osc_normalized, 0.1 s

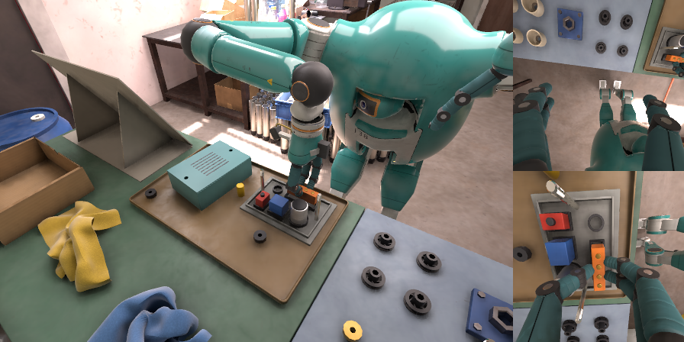R 449 -92 54, 0 -1 -100, -100 8 0, 11, tips 0 -14 144, 12 14 146, -12 14 146. L 394 180 241, 0 0 -100, 0 -100 0, 126, tips 0 75 145, 12 -74 147, -12 -74 147. Base. Camera 873 73 477, -64 -43 -64, -52 85 -5

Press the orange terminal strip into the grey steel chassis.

[0.000, 0.001, -0.013, 0.000, 0.000, 0.000, 1.00, 0.000, -0.005, 0.007, 0.000, 0.000, 0.000, 0.000, 0.000, 0.000, 0.000, 0.000, 0.000, 0.000, 0.000, 0.000, -1.00, 0.000, 0.000, 0.000, 0.000, 0.000, 0.000, 0.000, 0.000, 0.000, 0.000, 0.000, 0.000]
